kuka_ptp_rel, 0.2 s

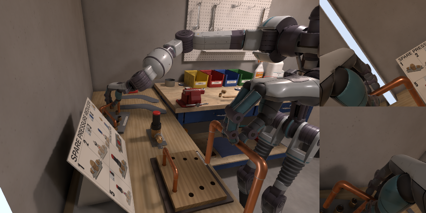R joints 99 46 -112 79 30 -77 111, 865 -493 1006, 23 -33 -91, 51 -76 41, 10, tips 21 44 153, 34 74 155, 9 74 155. L joints 72 64 -60 120 31 -52 57, 737 252 1201, 49 -9 -87, -85 14 -50, 10, tips 21 -42 153, 33 -72 155, 9 -73 154. Torso joints 551. Base. Camera 1013 455 1394, -40 -82 -40, -91 42 3

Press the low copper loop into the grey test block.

R: PTP_REL {A1 -0.81, A2 -0.53, A3 -0.15, A4 -1.01, A5 -0.26, A6 0.36, A7 0.60}
R: GRIP(0.0)
L: PTP_REL {A1 0.13, A2 -0.01, A3 0.05, A4 0.04, A5 0.05, A6 -0.08, A7 -0.04}
L: GRIP(0.0)
